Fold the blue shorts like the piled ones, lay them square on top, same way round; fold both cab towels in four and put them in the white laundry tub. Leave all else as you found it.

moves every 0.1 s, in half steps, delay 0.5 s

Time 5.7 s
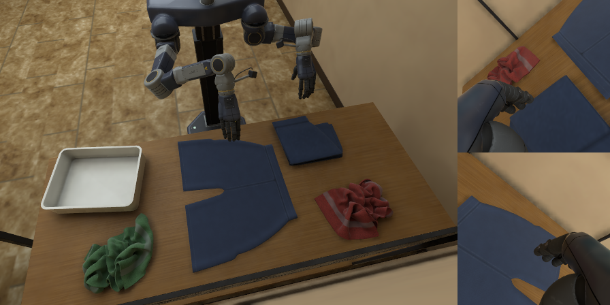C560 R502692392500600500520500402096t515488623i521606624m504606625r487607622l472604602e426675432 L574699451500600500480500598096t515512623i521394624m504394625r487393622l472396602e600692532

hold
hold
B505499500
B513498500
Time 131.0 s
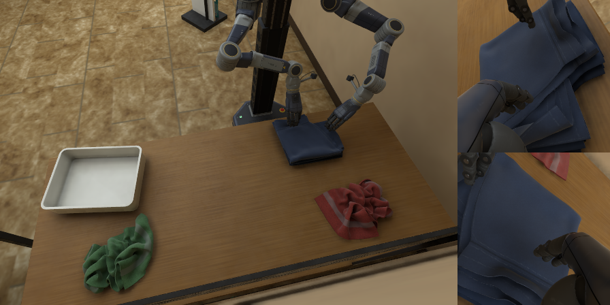C560 R576743447497599514521514403096t515488623i521604625m504607625r488606622l472604602e495667463 L631744438512599506588486545096t515512623i521394624m504394626r487393622l472397603e681674513

L506512504
L515502507e504496504
L521498508
L522498506
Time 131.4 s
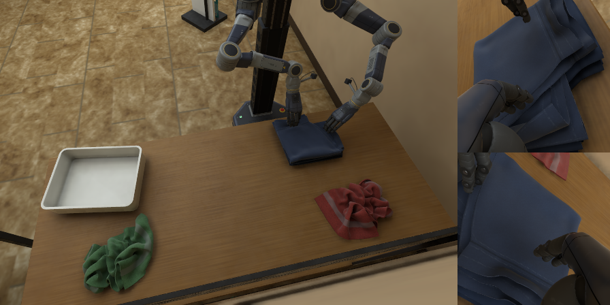C560 R576743447497599514521514403096t515488623i521604625m504607625r488606622l472604602e495667463 L631749438512599507588486545096t515512623i521394624m504394626r487393622l472397603e680678513

L519498508
L519498508
L517498507
L517498507
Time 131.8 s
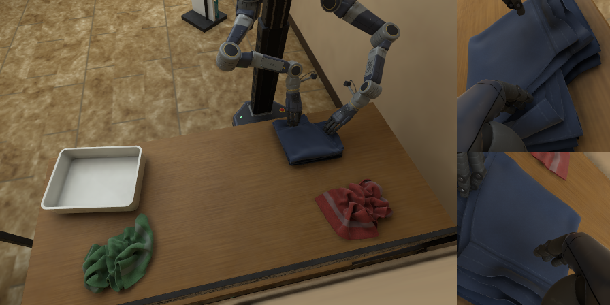C560 R576742447497599514521514403096t515488623i521604625m504607625r488606622l472604602e495667463 L632752439512599507588486545096t515512623i521394624m504394626r487393622l472397603e680679513

L519498508
L521500508
L519498508
L519496508
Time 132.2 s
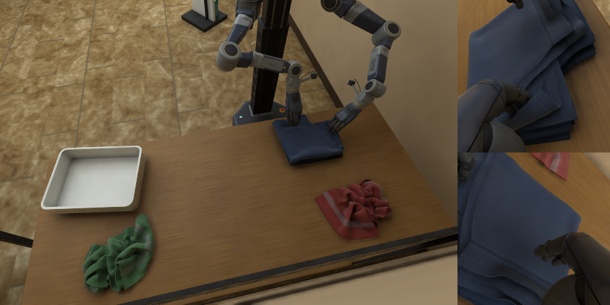C560 R576743447497599514521514403096t515488623i521604625m504607625r488606622l472604602e495667463 L637752440512599506588486545096t515512623i521394624m504394626r487393622l472397603e681679516

L520496506
L519496508e506492502
L517496507
L517496507
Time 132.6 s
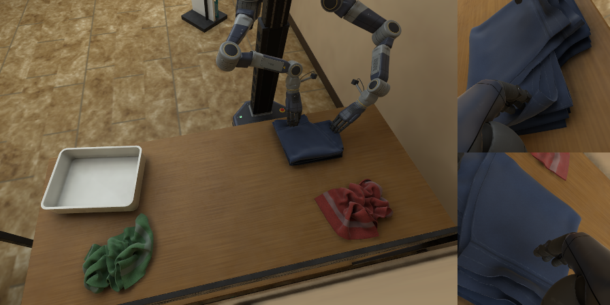C560 R576743447497599514521514403096t515488623i521604625m504607625r488606622l472604602e495667463 L642752441512599506588486545096t515512623i521394624m504393625r487393622l472397603e682680518

L517496507
L517494509
L515484509
L513472507
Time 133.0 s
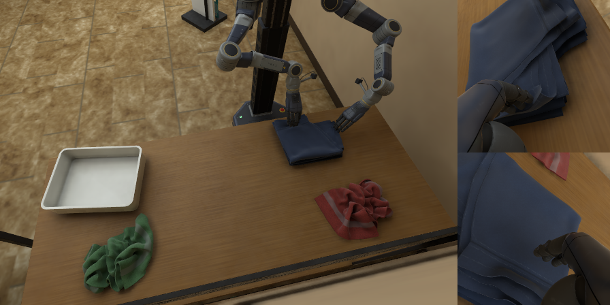C560 R576743447497599514521514403096t515488623i521604625m504607625r488606622l472604602e495667463 L646752442512599506588486545096t515512623i521394624m504393625r487393622l472397603e684679520

L511466507
L509466507
L505478506
hold
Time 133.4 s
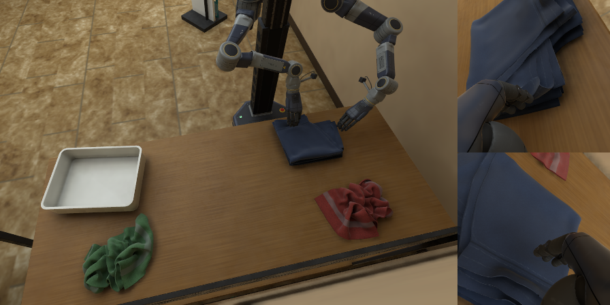C560 R576742447497599513521514403096t515488623i521604625m504607625r488606622l472604602e495667463 L650751444512599506588486545096t515512623i521394624m504393625r487393622l472397603e685679522

hold
hold
hold
hold
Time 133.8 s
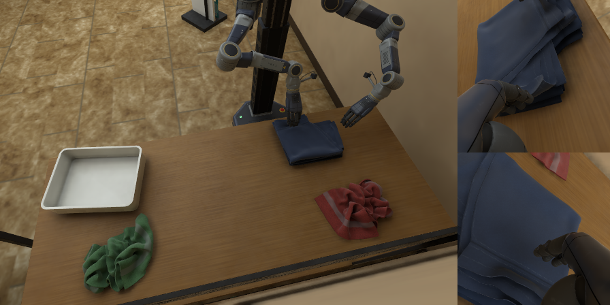C560 R576742447497599514521514403096t515488623i521604625m504607625r488606622l472604602e495667463 L653746445512599506588486545096t515512623i521394624m504393625r487393622l472397603e687676525

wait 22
R492482495498498500500t500512502i500494501m500494500r500495500l500496502 L492480503498486500500t500489502i500511502m500506500r500506500l500505503e507484509
R487466491496496500500t500518502i500488501m500488500r500488500l500491505 L488464503498474500500t500483502i500517502m500512500r500512500l500510505e513474515
R485460491496494498500t500516501i500490500m500488500 L488458503498470502500t500485501m500511500l500510505e513474517
R485460489496494498500t500512500i500494499m500488500r500490499l500494503 L486458503498468502500t500490500i500510500m500511500r500510499l500510504
R485460489496494500500t500505500i500493499m500488500r500489500l501491503 L486458503498468502500t500492500i500508500m500512500r500511500l500508502
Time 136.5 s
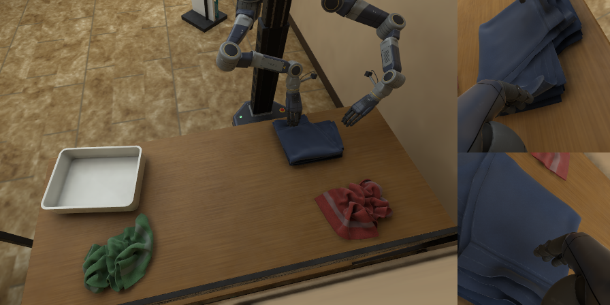C560 R576743447497599514521514403096t515488623i521604625m504607625r488606622l472604602e495667463 L654744445512599507588486545096t515512623i521394624m504393625r487393622l472397603e687676525

R485460489496494500500t500506500i500499500m500499500r500494500l500494502 L488460503498470502500t500496500i500502500m500511500r500511500l500504501
R485460487494494498500t500518499i500493500m500498500r500495500l500494501e479474508 L490460503498470502500t500497500i500503500m500505500r500505500l500503500
R485462489496494498500t500501500i500496500m500496500r500496500l500496500e477472508 L488460503498470502500t500498500i500501500m500500499r500503500
R485460489496496498500i500497500m500495500e479474510 L486458503498470500500t501486498i500507499m500502499e502482502
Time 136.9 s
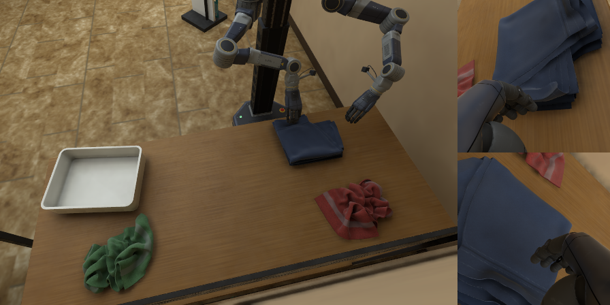C560 R574736445498599511524511404073t515505625i521592626m504594625r488595622l472596607e492664464 L652737446510599507578488561073t515496625i521410626m504405625r487404622l472407608e690671528

R485460489496496498500i500498500m500496500 L486458503498470500500t500498500i500500499m500501500e504454502
R485462489496494500500 L488460503498468502500t500503500i500499500
R485460489494494499500 L488458503498468502500
R485460491494494498500 L486458503498470502500
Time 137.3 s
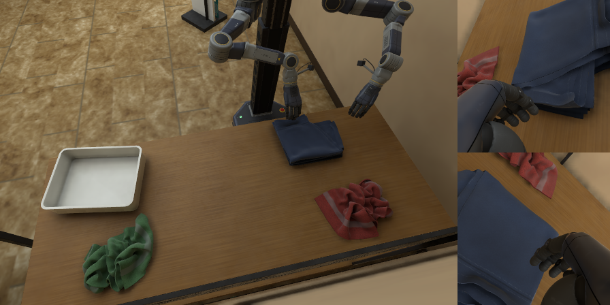C560 R571727442498600507529507405054t515518624i521586626m504588625r488586622l473588609e487658466 L649728446507599508561490578059t515490625i521416626m504416626r487415622l472414609e692665532

R485462489496494498500 L488458503500470502500
R485462489496494500500 L488460503500470502500e494458496
R485464489496496500500 L488462503498472502500
R492476495 L492476503498482500500
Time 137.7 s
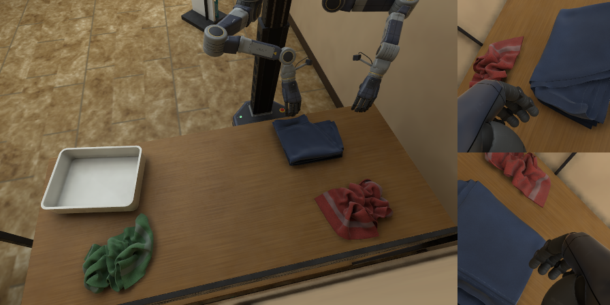C560 R568718439499600504533504406057t515511625i521583626m504583625r488584622l473586609e482652468 L646719446505600508541491591055t515487625i521417625m504417625r487416622l472415609e693655533

Re498490502
hold
R500500502
hold
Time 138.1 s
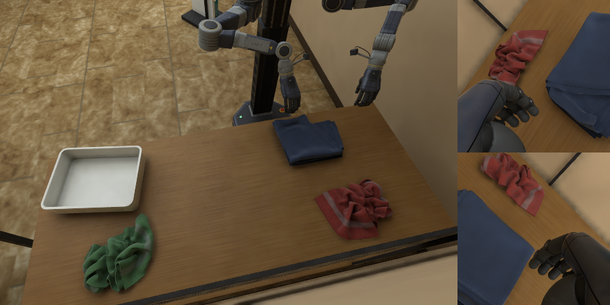C560 R565711436500600501537501407057t515510625i521583626m504583625r488583622l473586609e477649472 L644711446502600507522492597057t515489625i521417626m504417625r487416622l472415609e692646533

hold
R498500502
R498502500
hold
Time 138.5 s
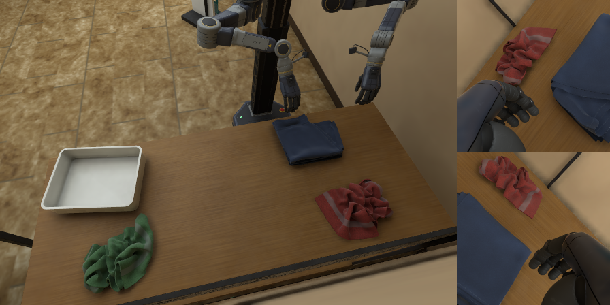C560 R564708435500600500537500407057t515510625i521583626m504583625r488583622l473586609e476646473 L643708446502600507514493599057t515489625i521417626m504417625r487416622l472415609e692643533

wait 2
Le502510498
Le504532496
Le506546499
hold
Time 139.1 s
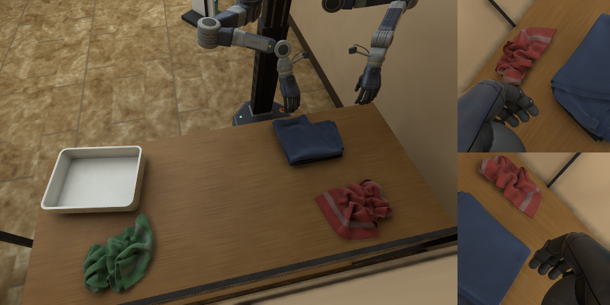C560 R564708435500600500537500407057t515510625i521583626m504583625r488583622l473586609e476647473 L643708446501600507514493599057t515489625i521417626m504417625r487416622l472415609e692643533

L500498502500500500500e499516494
L498498502
hold
hold
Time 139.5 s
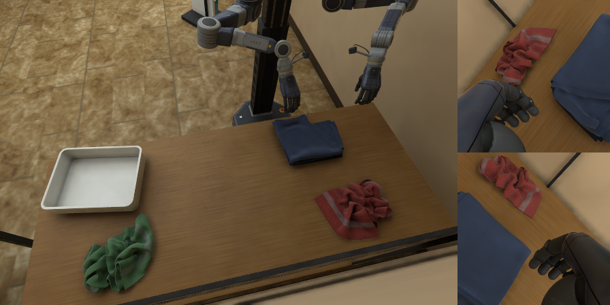C560 R564708435500600500537500407057t515510625i521583626m504583625r488583622l473586609e476646473 L643708446501600507514493599057t515489625i521417626m504417625r487416622l472415609e692646533

hold
B501500500
B505499500
B512498500
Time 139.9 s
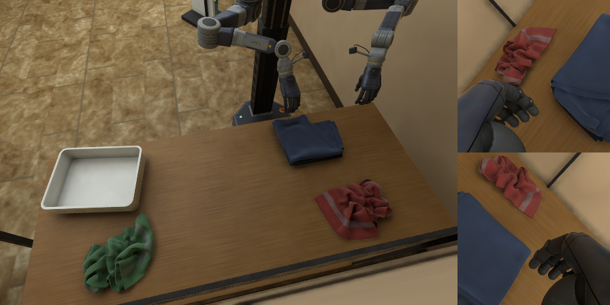C560 R564708435500600500537500407057t515510625i521583626m504583625r488583622l473586609e476647473 L643708446501600507514493599057t515489625i521417626m504417625r487416622l472415609e693651533

B521496500
R498502496 B528494501
B535493501
B541492501
B546491502
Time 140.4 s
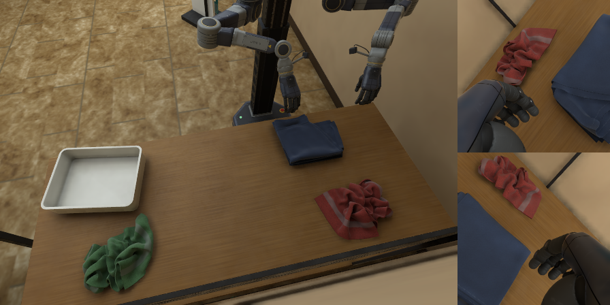C560 R564708434500600500537500407057t515510625i521583626m504583625r488583622l473586609e476647472 L643708445501600506514493599057t515489625i521417626m504417625r487416622l472415609e693651532

B549490502
B552489501
B553489501
B553490502
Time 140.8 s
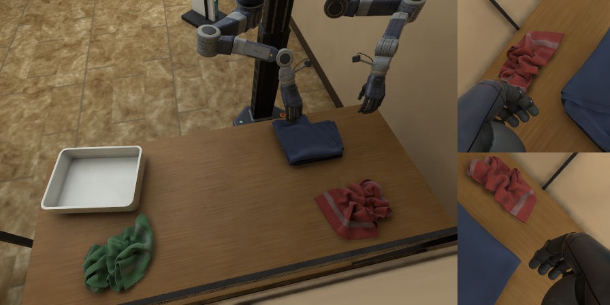C560 R564708419500600500537500407057t515510625i521583626m504583625r488583622l473586609e477647459 L644708431501600507514493599057t515489625i521417626m504417625r487416622l472415609e693651520

B551490502
B548490501
B544491501
B540492501
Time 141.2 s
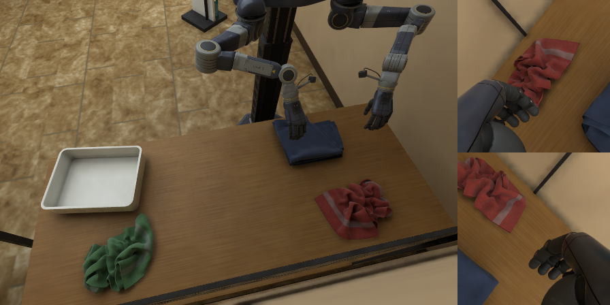C560 R565708396500600500538500407057t515510625i521583626m504583625r488583622l473586609e477647437 L644708408501600507513493599057t515489625i521417626m504417625r487416622l472415609e693651498

B534493501
B527494501
B519496501
B511498501
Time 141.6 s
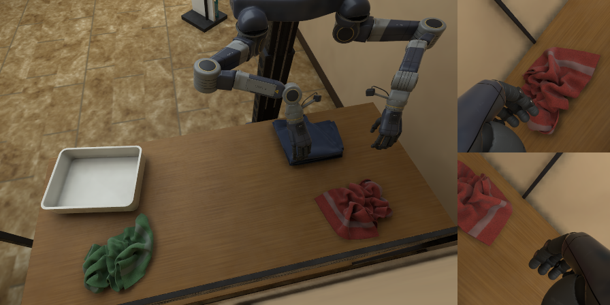C560 R566708376500600500538500408057t515510625i521583626m504583625r488583622l473586609e477647413 L645708388501600507513493599057t515489625i521417626m504417625r487416622l472415609e693651476

hold
hold
hold
hold
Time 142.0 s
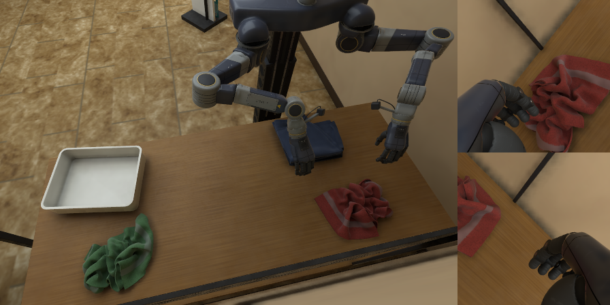C560 R566708360500600500538500408057t515510625i521583626m504583625r488583622l473586609e478646397 L645708372501600507512493599057t515489625i521417626m504417625r487416622l472415609e694651460

hold
R517520491500510500500t500505500i500496500m500495500r500495500l500494500 L514500519498498500500
R533538487500518500500 L532498545498494500500
R541544489500520500500i500496500m500495500r500495500l500494500 L539498556498492500500
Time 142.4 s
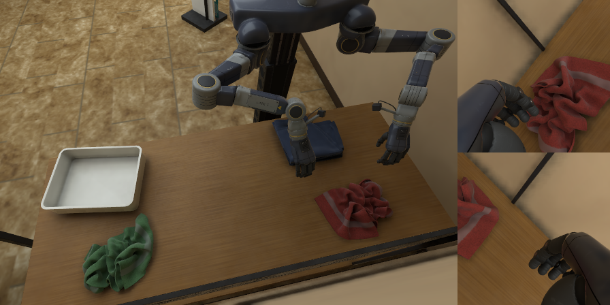C560 R566708358500600500539500408057t515510625i521583626m504583625r488583622l473586609e478646394 L646708371501600507512493599057t515489625i521417626m504417625r487416622l472415609e694651458

R541542487498522500500t500504500i500495500m500495500r500495500l500496500 L537500555496494500500e510502569
R539542485498522500500t500504500i500495500 L536500551496494502500e504498567
R537544485500522500500t500504500 L534500551498492502500e501502564
R537544485500522500500t500507499i500495499m500497499 L534500551498492500500
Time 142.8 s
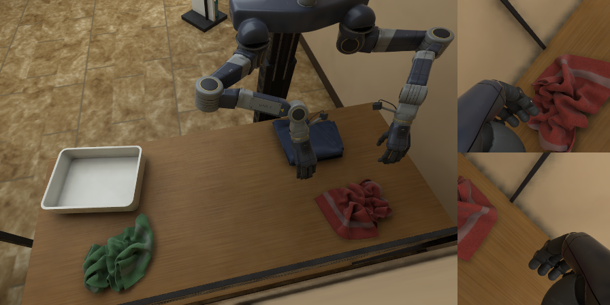C560 R569711356500600500534500406053t515513625i521581626m504580626r488581622l473582609e480648392 L648708373501600506511494599057t515489625i521417626m504417625r487416622l472415609e694651460

R538544483498522500500t500501500i500499500m500499500e563528485 L536500551498494500500
R539544485498520500500e563528489 L536500551498494500500
R539542485500520500500m500501500e563528493 L536498551498494500500
R537544485500522500500e564530497 L534498551498494500500
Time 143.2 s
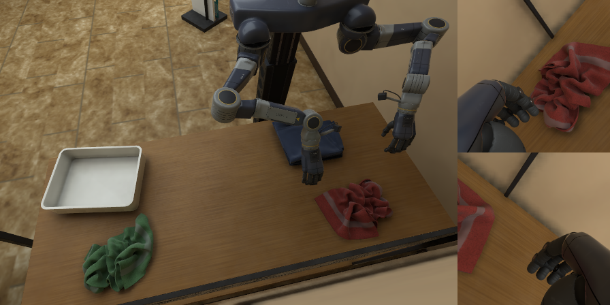C560 R578721353500600500518500402042t515518625i521575626m504575625r488575622l473577609e494654385 L657708385500600503505497600057t515489625i521417626m504417625r487416622l472415609e697651476

R535542485498522500500e564532501 L530500547498494500500
R529540486498520500500e556530505 L518500528
R523538488500518498500e550526506 L503498508
R519538486500516498500
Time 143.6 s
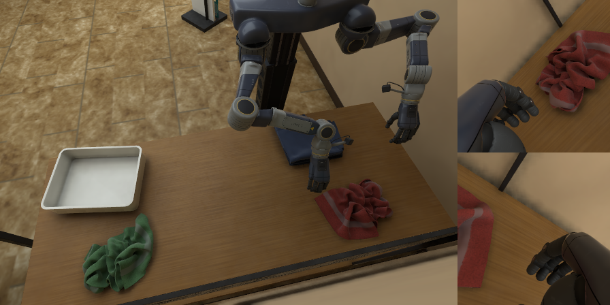C560 R587732349500600500502500400038t515520624i521573626m504573625r488575622l473577609e508661382 L665708396500600501500499600057t515489625i521417626m504417625r487416622l472415609e695653492

R519538486498516500500
R521536488498516500500
R521536488500516500500 L498498504
R519536488500516500500
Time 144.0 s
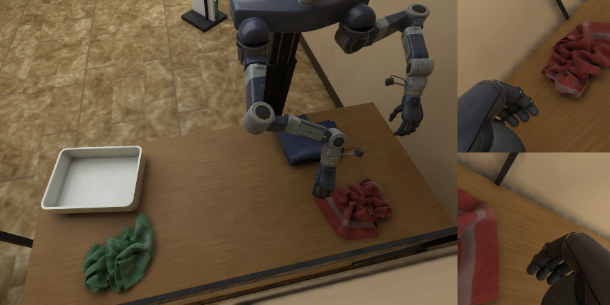C560 R595741345500600500485500401039t515519625i521574626m504574625r488575622l473577609e522668382 L671708403500600500497500600057t515489625i521417626m504417625r487416622l472415609e692654505

R517534489498516500500
R510520495
hold
R496498500
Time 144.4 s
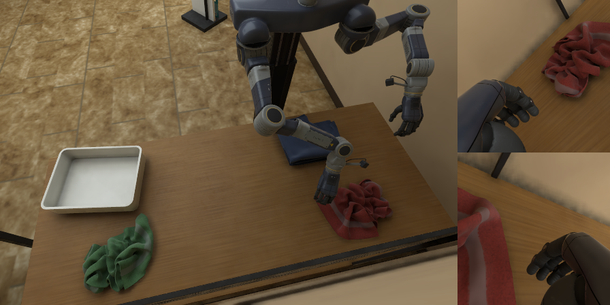C560 R600750341500600500473500404039t515519625i521574626m504574625r488575622l473577609e533674384 L671708403500600500497500600057t515489625i521417626m504417625r487416622l472415609e692654505

hold
hold
hold
R496512504
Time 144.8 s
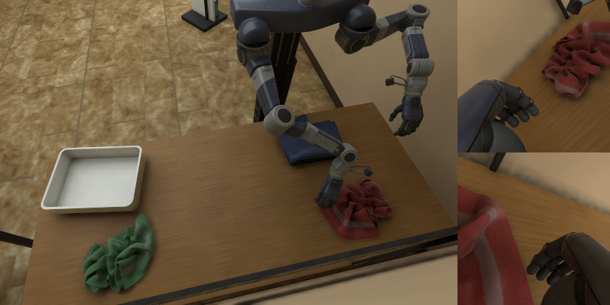C560 R604756339500600500464500407039t515519625i521574626m504574625r488575622l473577609e542678388 L671708403500600500497500600057t515489625i521417626m504417625r487416622l472415609e692654505

R494524505
R491528507e506510504
R493524507
R496518504
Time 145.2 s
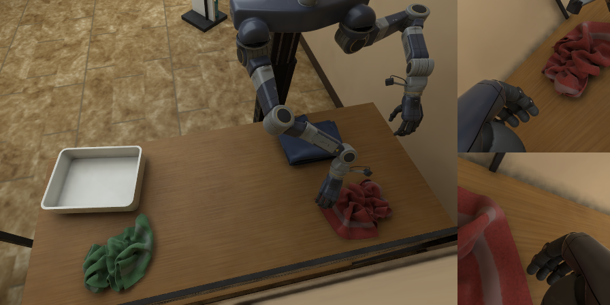C560 R603756339500600500465500406039t515519625i521574626m504574625r488575622l473577609e542678388 L671708403500600500497500600057t515489625i521417626m504417625r487416622l472415609e692654505

R496512502
R498508502
R498506502
R498506502
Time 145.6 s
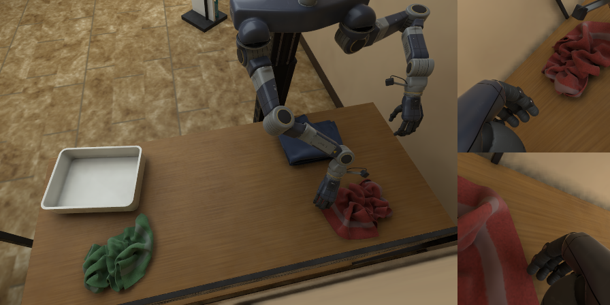C560 R603761340500600500465500406039t515519625i521574626m504574625r488575622l473577609e542680389 L671708403500600500497500600057t515489625i521417626m504417625r487416622l472415609e692654505

R498506502
R498506502
Ri501501500
hold
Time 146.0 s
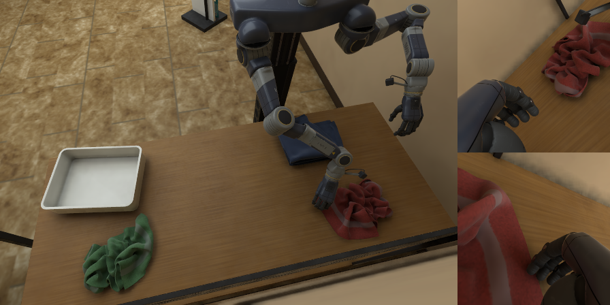C560 R602764340500600500465500406039t515519625i521574626m504574625r488575622l473577609e543682389 L671708403500600500497500600057t515489625i521417626m504417625r487416622l472415609e692654505

Rt500501500m500501501
Rt500505500i500495500m500497501r500495500l500495500
Rm500496501r500494500l500494500
R496508502t500505500i500494500m500495500r500494500l500494500
Rt500505500i500494500m500494500r500494500l500495500
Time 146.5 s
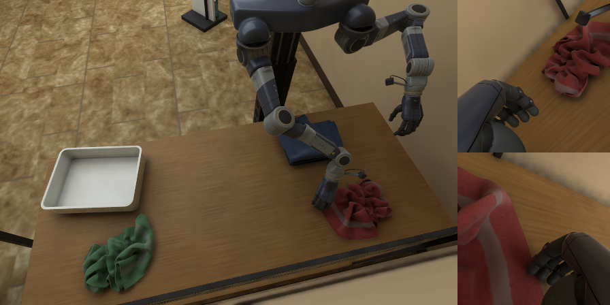C560 R602765340500600500465500406039t515519624i521574626m504574625r488575622l473577609e543682390 L671708403500600500497500600057t515489625i521417626m504417625r487416622l472415609e692654505

Rt500505500i500494500m500494500r500494500l500495500
Rt500506500i500493500m500495500r500494500l500495500
Rt500506500i500493500m500495500r500494500l500496500
Rt501507500i500493500m500495500r500494500l500496500
Rt501507499i500492499m500495500r500494500l500496500
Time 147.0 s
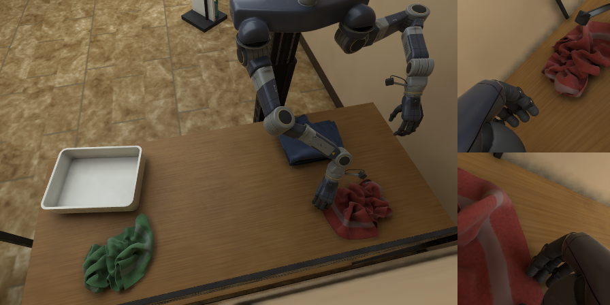C560 R602765340500600499465499406033t515522625i521569626m504570626r488569622l473571609e543682390 L671708403500600500497500600057t515489625i521417626m504417625r487416622l472415609e692654505

Rt501508499i500492499m500495500r500494500l500496500
Ri500493499m500495500r500494500l500496500
Rt500505500i500494500m500495500r500494499l500496500
Rt500505500i500495500m500495500r500494499l500496500
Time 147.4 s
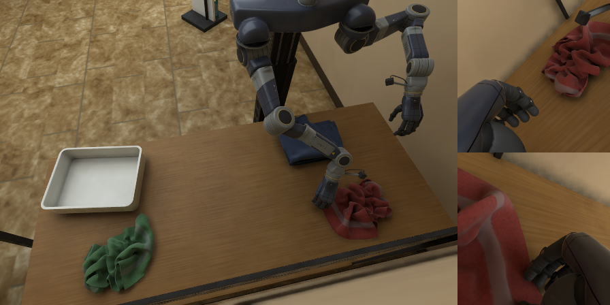C560 R602765340500600500465500406022t514526625i521563626m504564625r488562622l473565609e543682390 L671708403500600500497500600057t515489625i521417626m504417625r487416622l472415609e692654505

Rt500506500i500494499m500495500r500495500l500496500
Rt500507499m500495500l500496500
R496508504t500502499m500495500l500496500
Rt500503499m500497500l500495500
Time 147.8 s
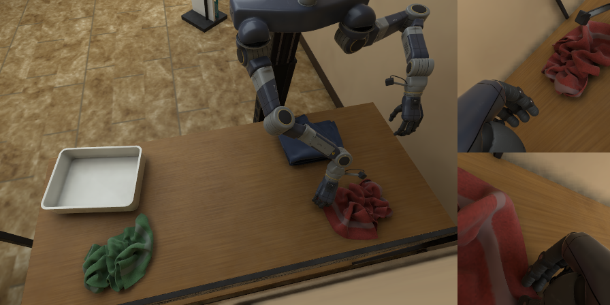C560 R602765340500600500465500406008t515532624i521554626m504557625r488554622l473560609e543682390 L671708403500600500497500600057t515489625i521417626m504417625r487416622l472415609e692654505

Rt501516495i499493497m500498498l500495500
Rt503529488i498487494m500495496
Rt505537481i497483491m501492495
R496506502500502500500
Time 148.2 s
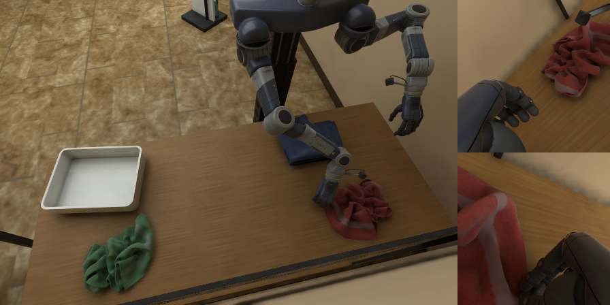C560 R603765340500600500465500406000t515535625i521549625m504552625r488548622l473556609e543682390 L671708403500600500497500600057t515489625i521417626m504417625r487416622l472415609e692654505

Rt507532483m500495497
hold
R496504504
R492494503
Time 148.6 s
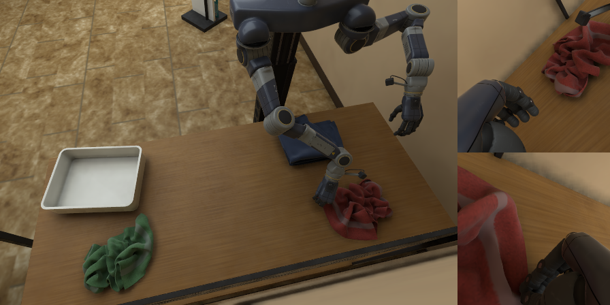C560 R603765340500600500465500406000t514539624i521545624m504548624r488547622l473550609e543682390 L671708403500600500497500600057t515489625i521417626m504417625r487416622l472415609e692654505

R488482503
R488474501m502493496
R490470503500498500500m502493497
R482474504500492500500
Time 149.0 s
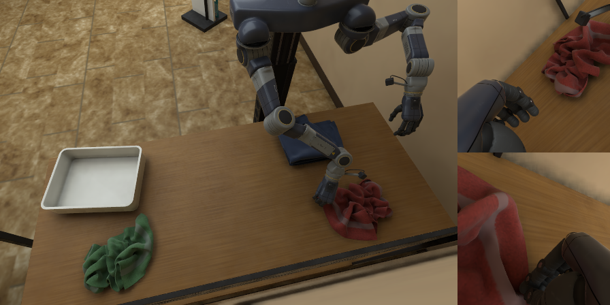C560 R603765340500600500464500407000t513543623i521546624m504548623r488547622l473549609e544683390 L671708403500600500497500600057t515489625i521417626m504417625r487416622l472415609e692654505

R472480504500484500500m501492496e455482482
R466482503500480500500i498485492r500504500l500504500e449480482
R467484505502480500500
R467482505500480500500t506527486i498486492m499493496
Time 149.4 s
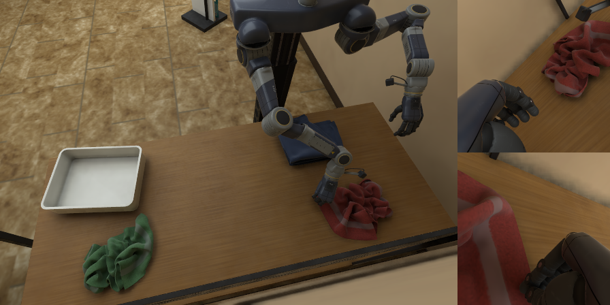C560 R601763340500600500464500407000t512544622i521546624m503548624r488547622l473549609e541681388 L671708403500600500497500600057t515489625i521417626m504417625r487416622l472415609e692654505

R467482505500480500500t504518491i500489495m498496498r500501500
R467482505500480500500t503509495i501494497m499498499
R470484503500480500500t501500499i500499500m500501500
R480490502t500495501i498502501m500502501
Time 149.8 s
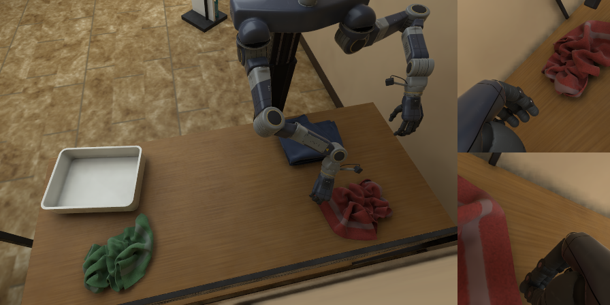C560 R596757341500600500474500403000t513544622i521547625m505549625r488548622l473550609e531677385 L671708403500600500497500600057t515489625i521417626m504417625r487416622l472415609e692654505

hold
hold
hold
R506502499500492498500t501499500l499500500
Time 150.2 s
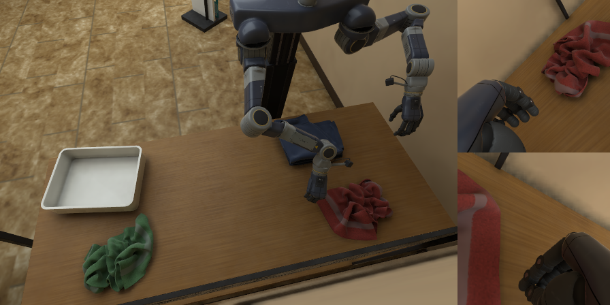C560 R589753342500600500490500401000t514547621i524548625m503549625r488551622l473553609e519674383 L671708403500600500497500600057t515489625i521417626m504417625r487416622l472415609e692654505

R514504497500484498500t501491501i501510502m499508501r499509501l498508502
R516504495500484500500t501476503i501525503m500520502r499522502l497520503e510494499
R516504497500484500500t501467501i501533501m500530501r500532500l501526501
R516502497500484500500t500474500i500529499m501522499r501523499l501522499
